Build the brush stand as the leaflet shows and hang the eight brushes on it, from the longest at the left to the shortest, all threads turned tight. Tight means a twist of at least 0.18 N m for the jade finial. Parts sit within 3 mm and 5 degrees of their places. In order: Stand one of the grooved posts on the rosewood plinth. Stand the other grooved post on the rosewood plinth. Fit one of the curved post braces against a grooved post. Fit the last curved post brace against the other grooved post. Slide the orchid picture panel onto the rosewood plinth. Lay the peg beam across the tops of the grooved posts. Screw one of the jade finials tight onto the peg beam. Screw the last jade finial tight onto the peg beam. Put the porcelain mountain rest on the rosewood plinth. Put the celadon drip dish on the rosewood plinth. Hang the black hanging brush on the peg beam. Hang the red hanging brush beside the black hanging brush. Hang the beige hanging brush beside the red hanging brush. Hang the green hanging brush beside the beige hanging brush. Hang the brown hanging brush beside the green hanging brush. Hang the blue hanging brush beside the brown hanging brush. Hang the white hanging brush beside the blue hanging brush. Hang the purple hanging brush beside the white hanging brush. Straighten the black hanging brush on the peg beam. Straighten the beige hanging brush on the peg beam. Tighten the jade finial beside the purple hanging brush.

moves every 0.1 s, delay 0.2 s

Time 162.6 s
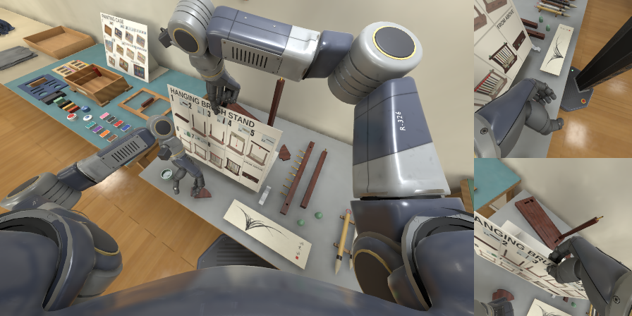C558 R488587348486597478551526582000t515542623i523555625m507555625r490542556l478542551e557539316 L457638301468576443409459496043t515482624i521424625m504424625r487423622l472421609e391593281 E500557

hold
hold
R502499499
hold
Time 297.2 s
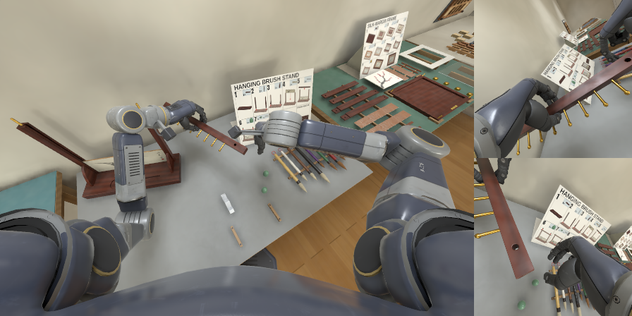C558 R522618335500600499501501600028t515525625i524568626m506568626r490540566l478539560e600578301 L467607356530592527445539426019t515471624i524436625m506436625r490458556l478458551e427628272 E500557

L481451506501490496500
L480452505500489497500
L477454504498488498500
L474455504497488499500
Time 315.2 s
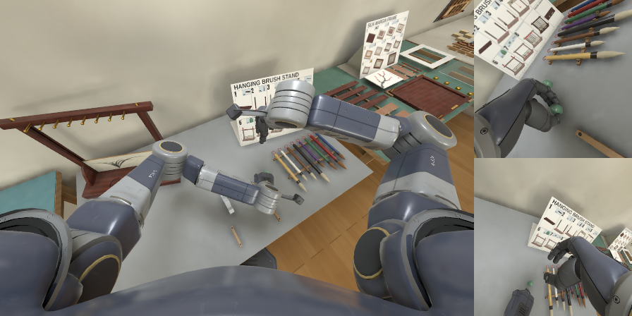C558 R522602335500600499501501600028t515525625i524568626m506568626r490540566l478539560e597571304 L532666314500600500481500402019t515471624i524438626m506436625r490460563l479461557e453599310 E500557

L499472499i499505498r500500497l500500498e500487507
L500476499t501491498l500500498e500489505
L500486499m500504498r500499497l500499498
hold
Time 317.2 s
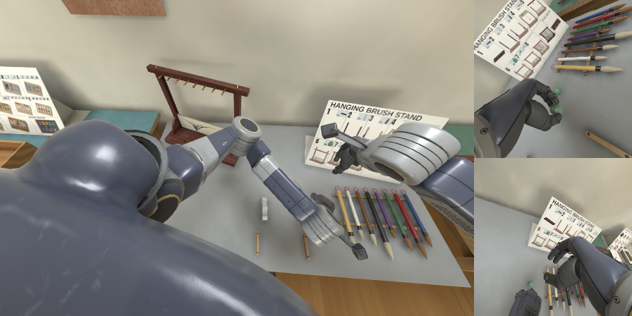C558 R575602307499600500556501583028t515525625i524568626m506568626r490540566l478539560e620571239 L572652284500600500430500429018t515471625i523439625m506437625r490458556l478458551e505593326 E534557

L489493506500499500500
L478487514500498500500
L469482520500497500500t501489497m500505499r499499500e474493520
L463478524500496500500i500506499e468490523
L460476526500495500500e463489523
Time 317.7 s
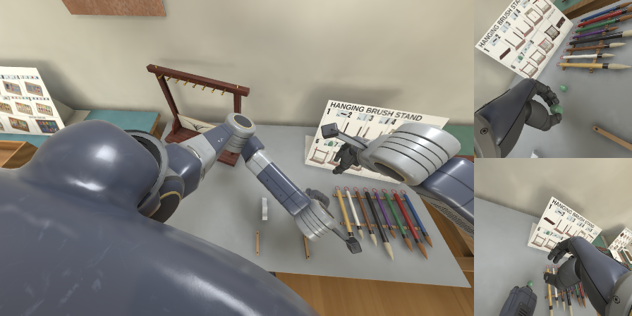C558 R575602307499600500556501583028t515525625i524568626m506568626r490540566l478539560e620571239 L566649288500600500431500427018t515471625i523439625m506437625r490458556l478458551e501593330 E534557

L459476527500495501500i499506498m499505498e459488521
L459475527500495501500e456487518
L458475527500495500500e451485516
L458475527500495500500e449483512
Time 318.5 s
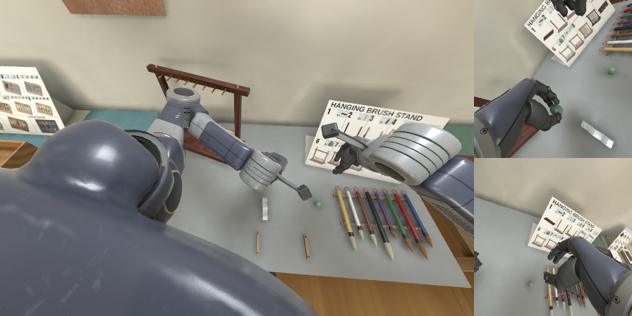C558 R575602307499600500556501583028t515525625i524568626m506568626r490540566l478539560e621571239 L531628312500600499443500418018t515471624i524439625m505437625r489457556l478458551e463581345 E534557

L459475525500488500500e445485486
L458475525500485500500e447486482
L458474525500484501500
L459474525500483501500e457487476
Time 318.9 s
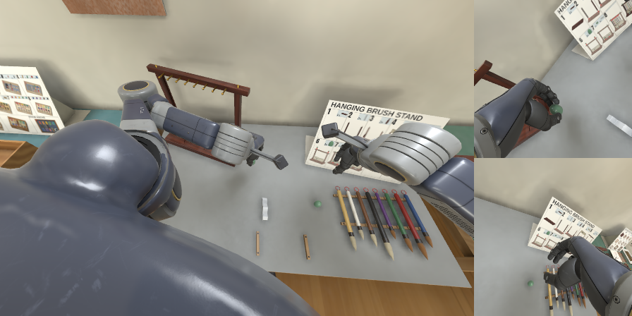C558 R575602307499600500556501583028t515525625i524568626m506568626r490540566l478539560e621571239 L513617324501600500457500410017t515471624i524439625m505437625r489457556l478458551e438574342 E534557

L459474525500483500500e457476471
L459474524500483500500e461475469
Re500502500 L459474524500483501500e466481468
Re500496500 L459475525500483501500e469475466
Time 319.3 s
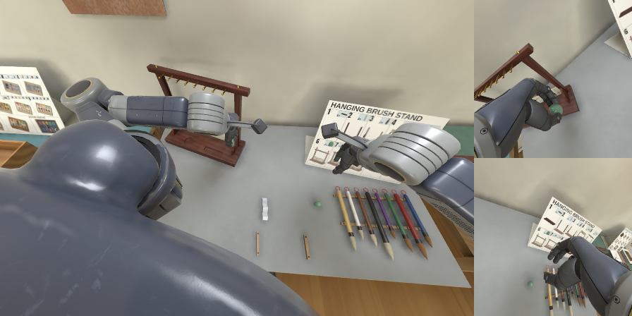C558 R575602307499600499556501583028t515525625i524568626m506568626r490540566l478539560e621571239 L495605336500600500482500402017t515471624i524439625m505437625r489457556l478458551e417567331 E534557

L459475526501483500500e475477466
L460475525501483500500e482486472
L460475526500482501500e488489480
L460476527500481501500e491491485
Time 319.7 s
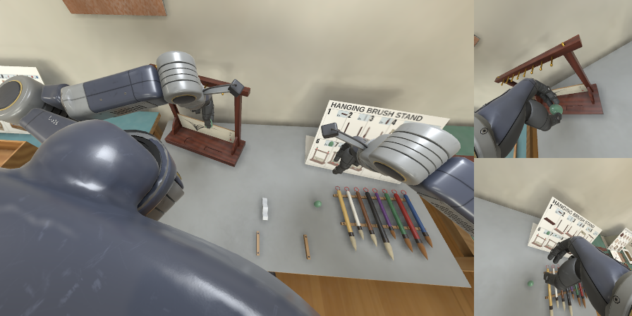C558 R575602307499600499556501583028t515525625i524568626m506568626r490540566l478539560e621570239 L477594347500600500508500400017t515471624i524439625m505437625r489457556l478458551e403557316 E534557

L461477527501481500500e495490488
L461477527501482501500e497487491
L461476527500482501500e499486495
L461476527500481500500e502486499
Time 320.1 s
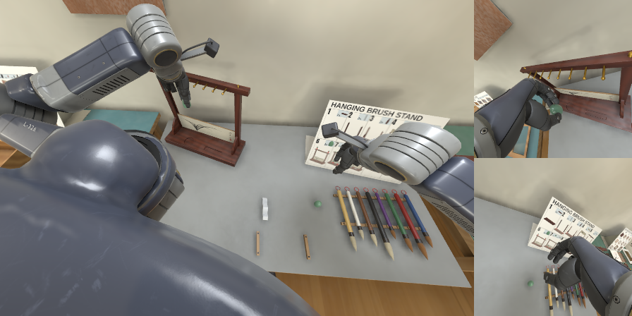C558 R575602307499600499556501583028t515525625i524568626m506568626r490540566l478539560e621570239 L458583362500600500538500408017t515471624i524439625m505437625r489457556l478458551e398552307 E534557

L462477528501481500500e504486502
L465481531501483501500e506487507
L469484535501484501500e510495517
L473490540501486501500e513497522
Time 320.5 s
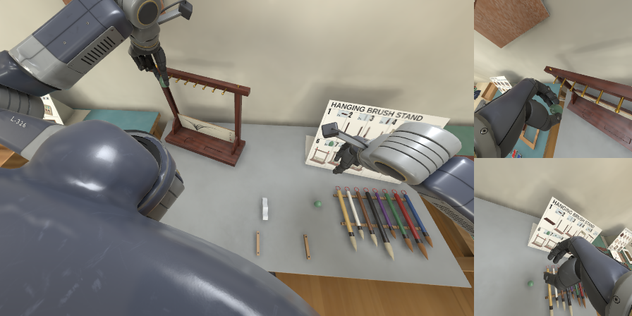C558 R575602307499600500556501583028t515525625i524568626m506568626r490540566l478539560e621570239 L441573375500600499562500422017t515471624i524439625m505437625r489457556l478458551e399546307 E534557

L478495544500488501500
L481498546501489501500i499504499m501506497
L484501546501491501500
L488505539501493501500
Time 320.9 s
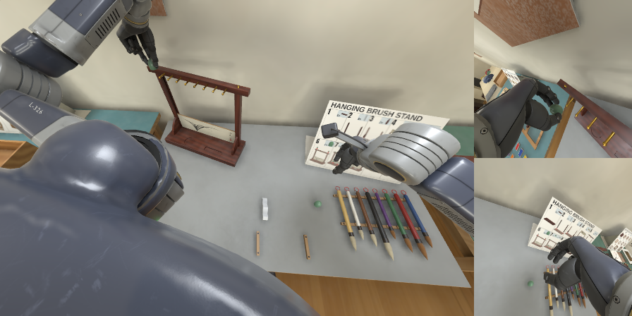C558 R575602307499600500556501583028t515525625i524568626m506568626r490540566l478539560e621570238 L432571392500600499575499434017t515471624i524439625m505437625r489457556l478458551e404545314 E534557

L492508529501495500500
L495509517501497500500
L498509508501498501500
L500505502
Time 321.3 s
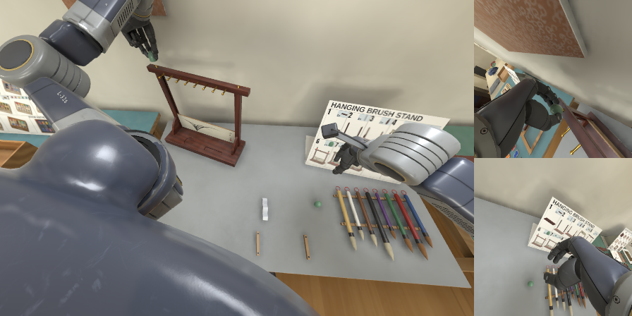C558 R575602307499600499556501583028t515525625i524568626m506568626r490540566l478539560e621570238 L426574408500600499581499442018t516471624i524439625m507437625r489457556l478458551e413545325 E534557

hold
L501499498501500500500
hold
hold
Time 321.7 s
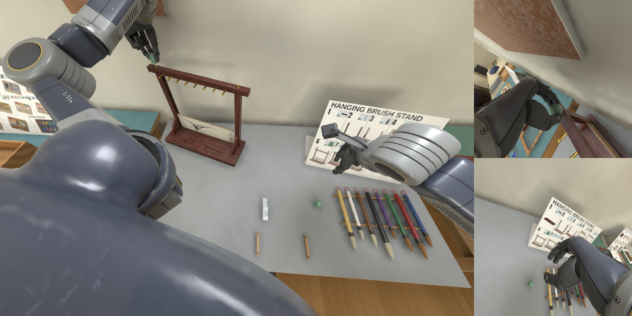C558 R575602307499600499556501583028t515525625i524568626m506568626r490540566l478539560e621570238 L426576409499600500582500443018t516471624i524439625m507437625r489457556l478458551e414547326 E534557

L500500498
L500501497
L500502496501500500500
L500502495
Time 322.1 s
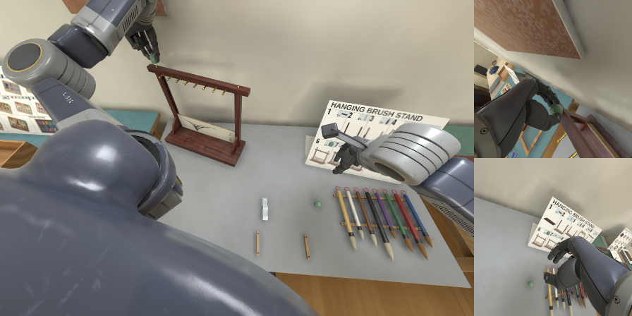C558 R575602307499600499556501583028t515525625i524568626m506568626r490540566l478539560e621570238 L426576409499600500582500443018t516471624i524439625m507437625r489457556l478458551e413547326 E534557

hold
hold
hold
hold
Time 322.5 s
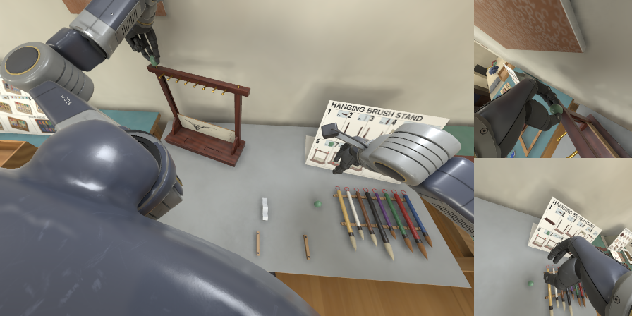C558 R575602307499600499556501583028t515525625i524568626m506568626r490540566l478539560e621570238 L426577408499600501582501443018t516471624i524439625m507437625r489457556l478458551e412548325 E534557

L501499498
L501499497
hold
L501498498
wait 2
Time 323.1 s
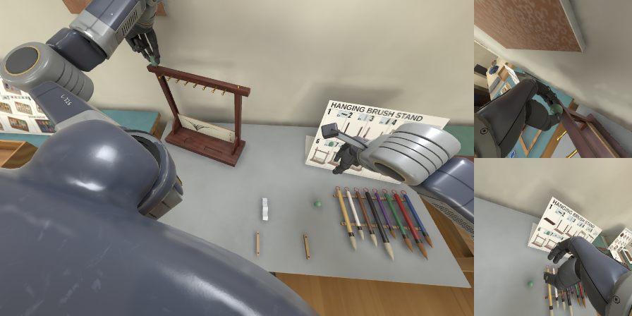C558 R575602307499600499556501583028t515525625i524568626m506568626r490540566l478539560e621570238 L426577408499600501582501443018t516471624i524439625m507437625r489457556l478458551e412548325 E534557

L500499499500500501500
L499500499
L499501498
L500502498
L500503499
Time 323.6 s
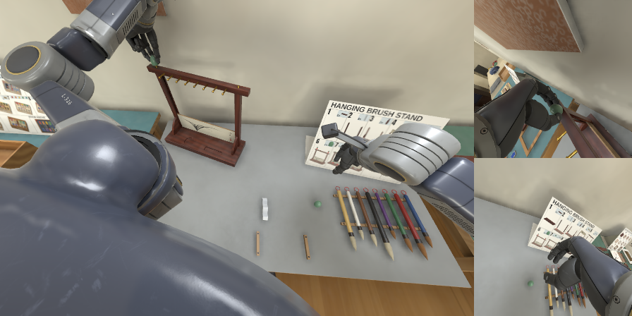C558 R575602307499600499556501583028t515525625i524568626m506568626r490540566l478539560e621570238 L426577408499600500582501443018t516471624i524439625m507437625r489457556l478458551e412548325 E534557

L500503499
L500501498500502501500
L501500498500506501500
L501500498500511500500
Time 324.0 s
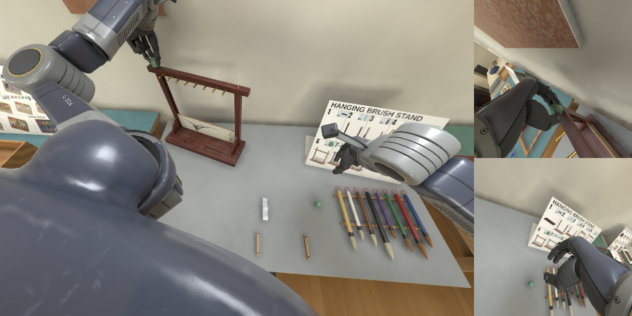C558 R575602307499600499556501583028t515525625i524568626m506568626r490540566l478539560e621570238 L426579408498600501582502443018t516471624i524439625m507437625r489457556l478458551e412549325 E534557

L500500498500516500500
L500500498500518500500
L500500498500518500500
L500500498500516500500
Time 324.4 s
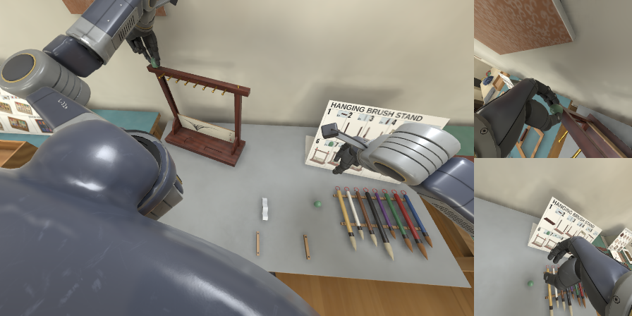C558 R575602307499600499556501583028t515525625i524568626m506568626r490540566l478539560e621570238 L426579408498600501572502431018t516471624i524439625m507437625r489457556l478458551e409550323 E534557

L501500499500514500500t499489497i500504499m499505498e493503491
L501500499500508500500
hold
hold
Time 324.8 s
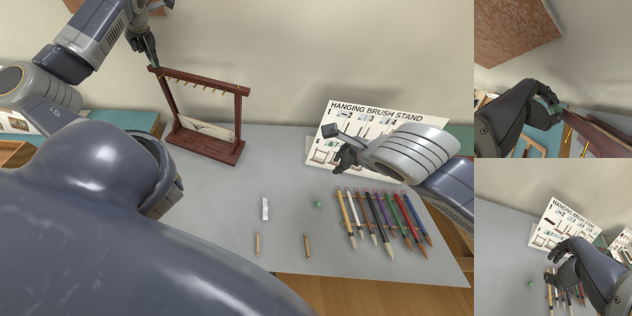C558 R575602307499600499556501583028t515525625i524568626m506568626r490540566l478539560e621570239 L426579408498600501553502415017t516471624i524439626m506437625r489457556l478458551e405552319 E534557

L500500499500522500500t499487496i499505499m500506498
L500500498499543500500t499485495i499506498m500507497
L499500497499550500500e491518488
L499500499500551500500m500508497
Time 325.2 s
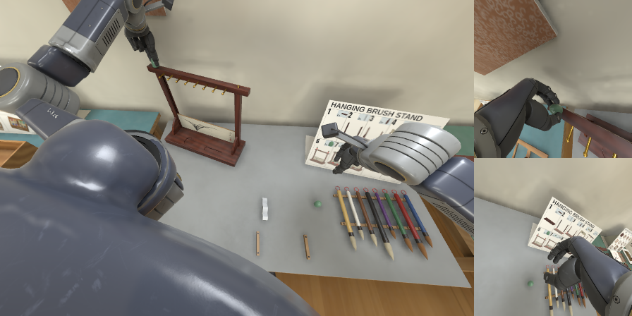C558 R575602307499600499556501583028t515525625i524568626m506568626r490540566l478539560e621570238 L426579408498600501540501408017t516470624i525439626m506437625r489457556l478458551e404554317 E534557

L500500499500551500500
L501500499500551500500
L501500499500549500500
L500500499499546501500
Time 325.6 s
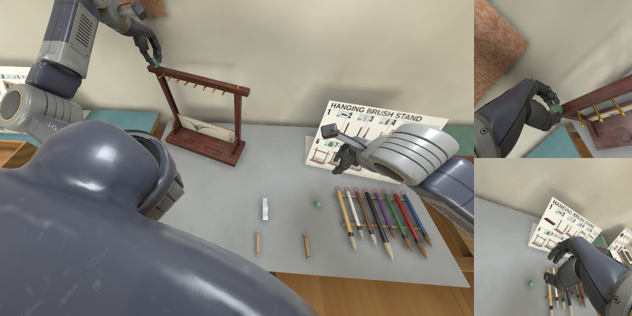C558 R575603307499600500556501583028t515525625i524568626m506568626r490540566l478539560e621571239 L426579408498600501457500410016t516470624i525440625m506437625r489457556l478458551e405562318 E534557

L501500499500531500500
L501499498500513500500
hold
hold
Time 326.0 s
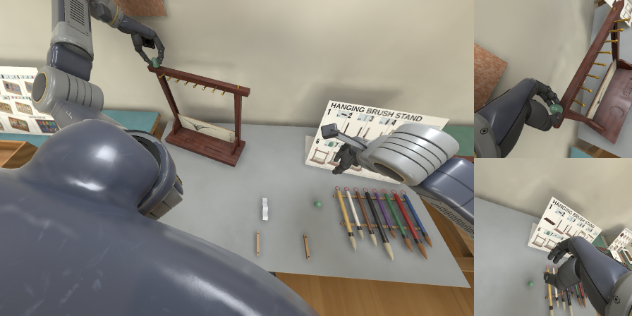C558 R575603307499600499556501583028t515525625i524568626m506568626r490540566l478539560e621571238 L426579408499600502417500444016t516470624i525440625m506437625r489457556l478458551e412558326 E534557

L500500498t499487496i498505499m500507498
Lt499494498i499502499m500503499
L500500499t500501500i501500500m500499500
Lt500502500i501498500m500498500
L499500498499500499500t500502500i500497500m500497500
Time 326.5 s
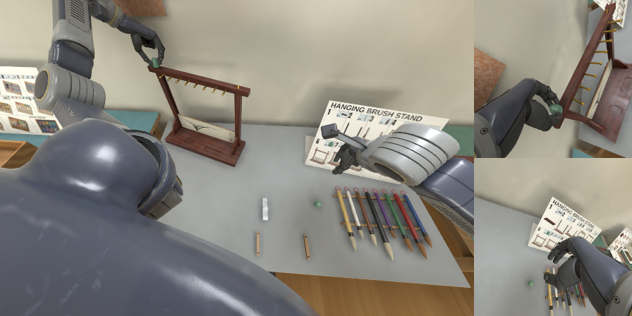C558 R575603307499600500556501583028t515525625i524568626m506568626r490540566l478539560e621571238 L426579408498600501416499446018t516471624i524439625m506437625r489457556l478458551e412557327 E534557

L499500497499497499500t500503500i500496500m500496500
L500499498500482499500t500503500e486507487
L500498498500466500500t500501500i500497500m500499500
L500498497500457500500i500496500r500501502l500501501e477509473
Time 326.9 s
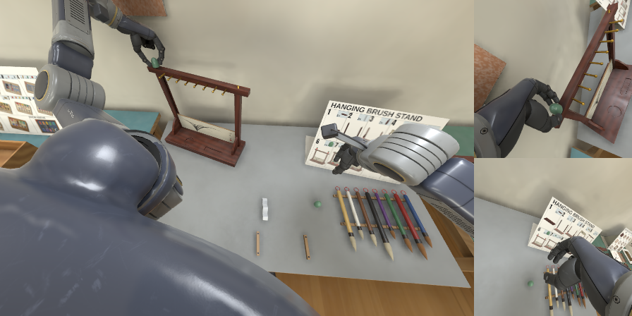C558 R575603307499600499556501583028t515525625i524568626m506568626r490540566l478539560e621570238 L426580408499600500419499442025t516474624i525435625m506433625r489457556l478458551e412558326 E534557

L501498498501453500500t499500500i499497500r500502504l501503503
L502499498501451499500m501499500r500501503l500501504e488493483
L502499499501450499500r500501506l501501503
L501499499500449500500l500499504
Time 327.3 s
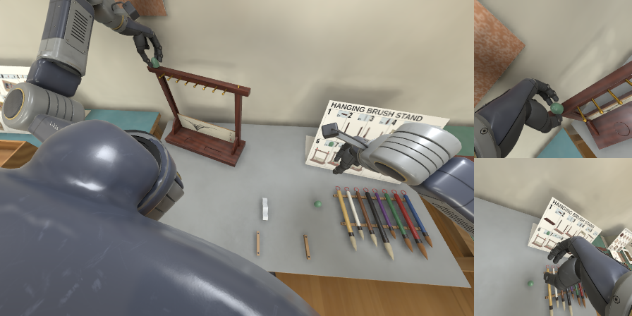C558 R575602307499600500556501583028t515525625i524568626m506568626r490540566l478539560e621570239 L426579408499600500472499404028t516474624i525432625m506432625r490459559l478460553e403561316 E534557

L501499499500449500500t500501500r500501505e511480514
L501499499501449500500r500500502l500500502
L501498499500449500500i500501500r500500502l501501502e524481526
L500498498500462500500t500496500i500505500m500504500l501501502
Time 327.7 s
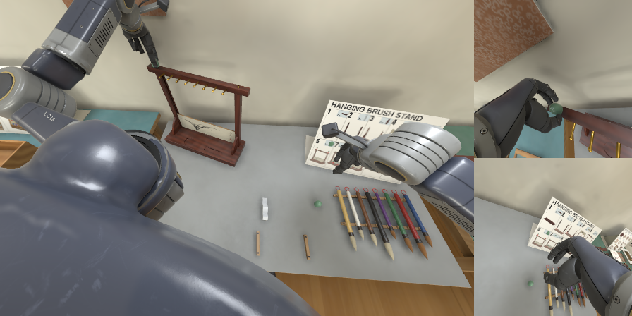C558 R575602307499600499556501583028t515525625i524568626m506568626r490540566l478539560e621570238 L426579408500600500554500416029t515475624i524431625m507431625r490460565l478460558e405552318 E534557

L501498498500483500500
L500499498i499505500m500504500
Lt500497500i499505500m500504500
Lt500502500i500506500m500505500
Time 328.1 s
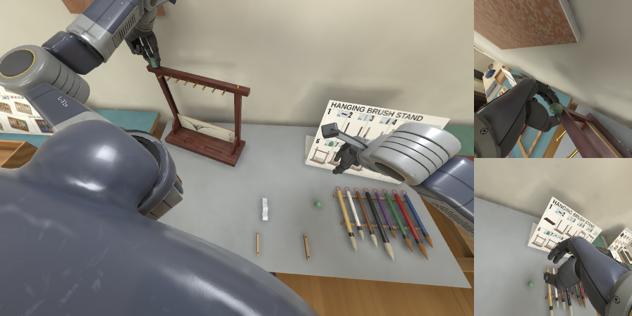C558 R575602307499600499556501583028t515525625i524568626m506568626r490540566l478539560e621570238 L426579408500600500579500439022t515472624i524436626m507435625r490460566l479461560e410548323 E534557

Lt500498500i500502500m500501500
Lt501490498i499503499m500502499r500500498l500500498
Lt501483496i499504498m499503498r500500497
L500499498500513500500t501484495i499507497m499506497l501500497
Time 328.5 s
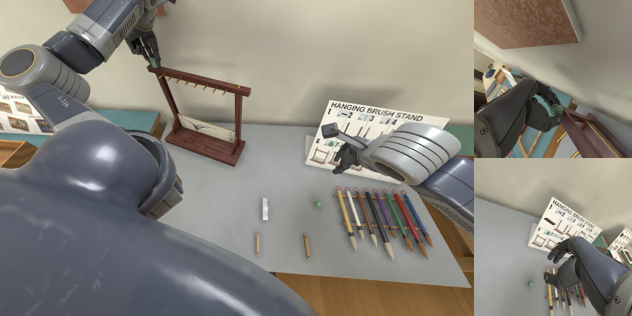C558 R575602307499600499556501583028t515525625i524568626m506568626r490540566l478539560e621570238 L426579408500600500579500439020t515472624i524439626m507437625r490460566l479461559e411548324 E534557

L500500498500533500500t501484496i499510497m499508497r500500497e482508481
L499499498500546500500t501485496r500500497l501499498
L500499498500550500500r500500497l501499498
L500500498500551499500r500500497l500500498e488519485
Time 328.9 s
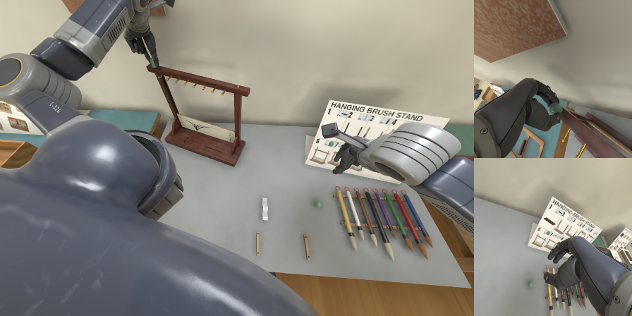C558 R575602307499600499556501583028t515525625i524568626m506568626r490540566l478539560e621570238 L426579408500600499547500412017t515470624i524439626m506437625r490460562l479460556e404552317 E534557

L500500499500551499500l500500498
L500499499501551500500r500499497l500500498
L501499499501551500500
L500500499501549500500i498509497r500499498l500499498
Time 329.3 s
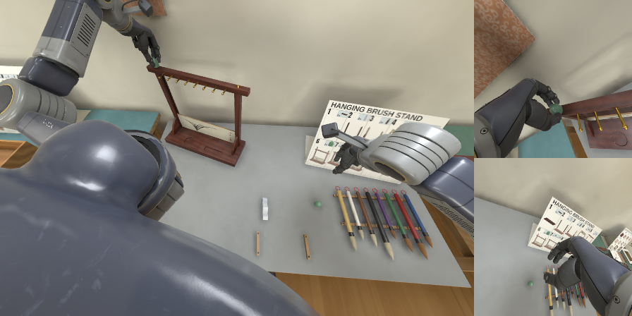C558 R575602307499600500556501583028t515525625i524568626m506568626r490540566l478539560e621570239 L426579408500600499483499402017t516470624i524439626m506437625r490460559l479460553e402558314 E534557

L500500499500546499500
L501499498500538500500t500491497i499505498m500504498
L501499498501521500500t500498500i500501500m500501500r500500501l500501501
Lt500501500i500499500m500499500
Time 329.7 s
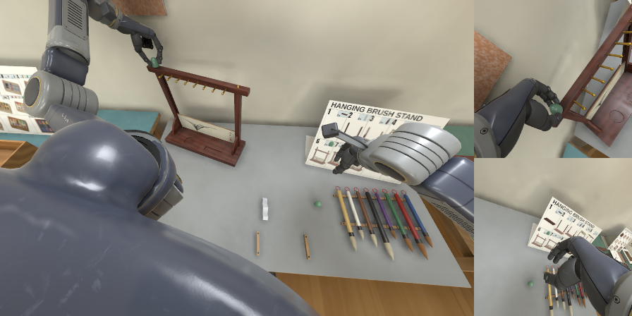C558 R575602307499600500556501583028t515525625i524568626m506568626r490540566l478539560e621570238 L426579408500600499423500437017t516471624i524439626m505437625r490459557l478459551e409559323 E534557

Lt500502500i500498500m500497500
L499500498500493501500t500503500i500496500m500496500e494500495
L500500499500477501500t500504500i500493500m500496500r500500501l501500501
L501499498500463500500t500502500r500501504l501501504
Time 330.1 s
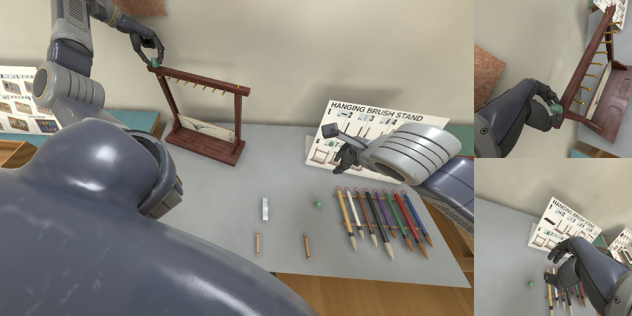C558 R575602307499600500556501583028t515525625i524568626m506568626r490540566l478539560e621570238 L426579408500600500417500445022t516473624i524437626m505435625r490459558l478460552e412557327 E534557

L500498498501456500500i499497500l500501503e478507472
L500498498501452500500t499500500m501499500r500500504l500500502
L501499498500450499500r500499503l500500502
L502499499500449499500r500500503l501501502e498483495
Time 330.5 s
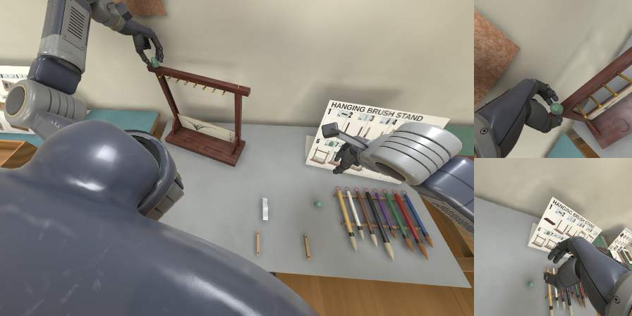C558 R575602307499600499556501583028t515525625i524568626m506568626r490540566l478539560e621570238 L426579408499600500459499409029t516476624i524430626m506432625r490460562l478461556e404560317 E534557

L502499500501449500500l501501502
L501498499501450500500r500500502l500500502
L500498498500450500500e520480524
L500499498500451500500t500496500i500505499m500503500
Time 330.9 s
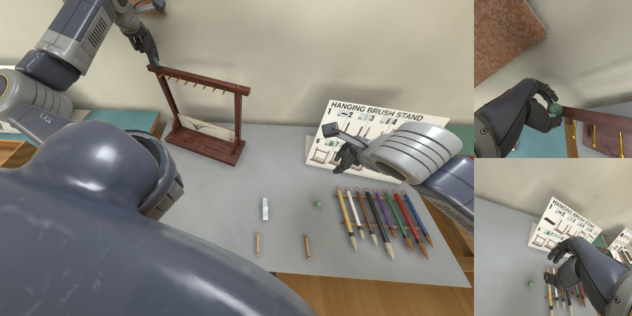C558 R575602307499600499556501583028t515525625i524568626m506568626r490540566l478539560e621570239 L426579408500600500542500409030t515476624i524430626m506431625r490460565l479462558e404552316 E534557

L501499499500468500500t500495500i500507499m500505500
L501499499500488500500t500495500i500506500m500505500
Lt500495500i500504500m500505500
Lt500498500i500500499m500501500
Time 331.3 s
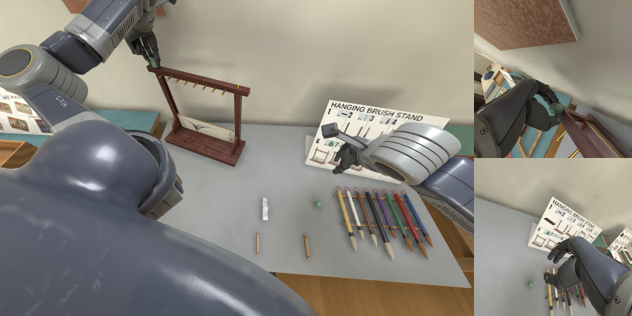C558 R575602307499600499556501583028t515525625i524568626m506568626r490540566l478539560e621570238 L426579408500600500579500439022t515472625i524436625m506435625r490460566l478461559e410548323 E534557

Lt501492498i499502499m500503499r500500498l501499499
Lt502485495i499505498m499506497r500500497l501499497
Lt502484495i499507498m499507497
L500499498500502500500i499509498m500509497r500500497l500500498
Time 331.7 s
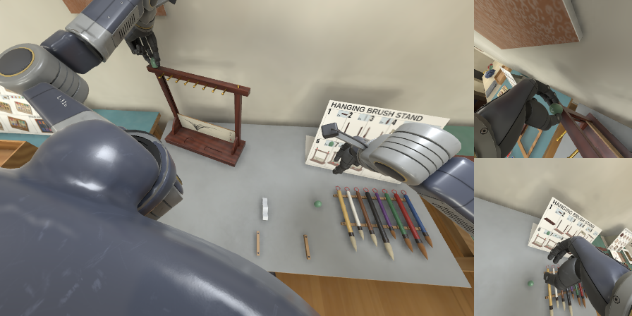C558 R575602307499600499556501583028t515525625i524568626m506568626r490540566l478539560e621570238 L426579408500600500579500439019t515470624i523436625m506436626r490459565l479460558e411548323 E534557

L500499498500519500500t501485496i499508498r500500497l500500498e489502488
L500499498500539500500m500508497r500500497l500500498
L500499497500548500500r500500497l501499498
L500499498500551499500e484519481
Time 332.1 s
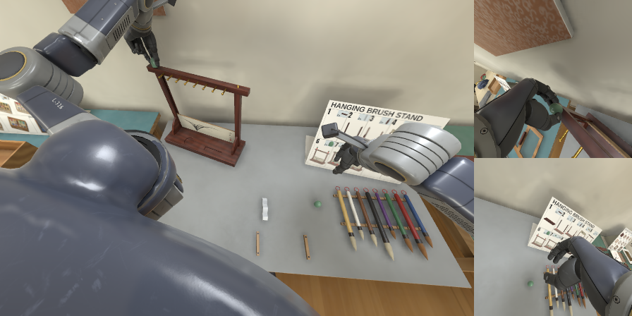C558 R575602307499600499556501583028t515525625i524568626m506568626r490540566l478539560e621570238 L426579408499600500565500424019t516470624i524437625m507436625r490460561l479460555e408548321 E534557

L500499499500551499500r500499497l500499498
L500499499500551500500
L501499499501551500500
Re500501500 L501499499501550499500t499484495r499499498l500499498e512506517
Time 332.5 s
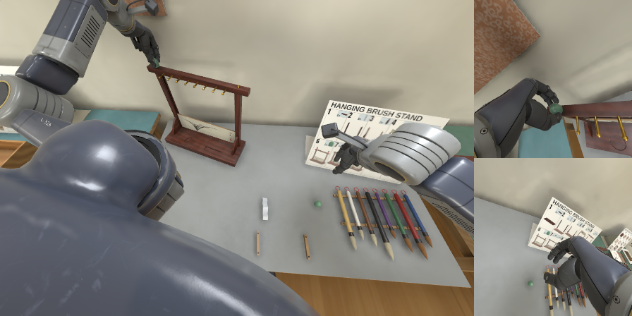C558 R575602307499600500556501583028t515525625i524568626m506568626r490540566l478539560e621570239 L426579408500600499495499400018t516470624i524437625m506436625r491459558l479459553e402556313 E534557

L500499498500547500500
L500499498501544500500
L501499499501534500500t500492498i499504499m500504499
L501499499500517500500t501500500i500500501m500501500r500500501l500501501
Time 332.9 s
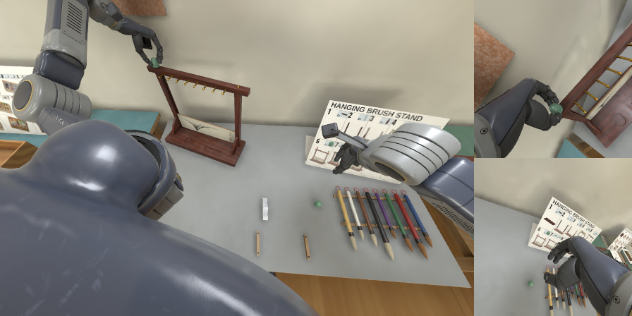C558 R575602307499600499556501583028t515525625i524568626m506568626r490540566l478539560e621571238 L426579408500600499430499428018t515470624i524437625m506436625r490458556l478458551e406559320 E534557

Lt500501500i500498500m500499500
Lt500502500i500497500m500497500
Lt500503500i500496500m500496500
Li500497500
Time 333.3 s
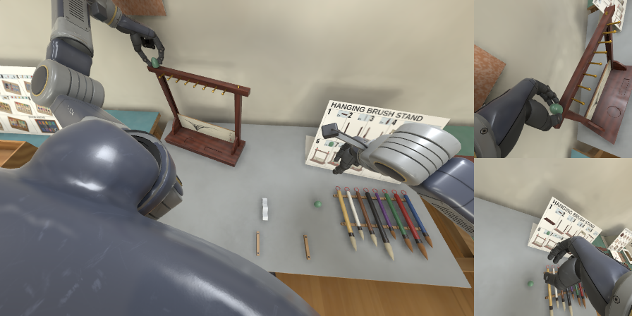C558 R575602307499600499556501583028t515525625i524568626m506568626r490540566l478539560e621571238 L426579408500600500415500447022t516472625i524436625m506435626r490458557l478459552e413556327 E534557

Lt500502500r500500502l501500502
Lt499501500r501503503l500500503
Li500499500r500501506l500501503
L500498497501500500500l501502503
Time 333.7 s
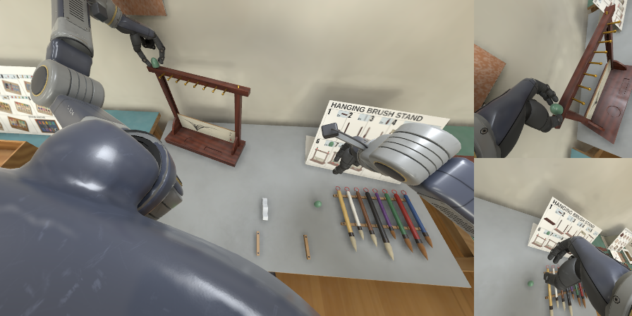C558 R575602307499600499556501583028t515525625i524568626m506568626r490540566l478539560e621571238 L426580408500600499416500446028t516475625i524432625m506432626r490458558l478459553e413556327 E534557

L500498497501490500500r500500503l501502503
L500499498501474500500r500500502l501501504e479509479
L500499498500463500500r500500502l500500503
L501499498500456500500r500500502
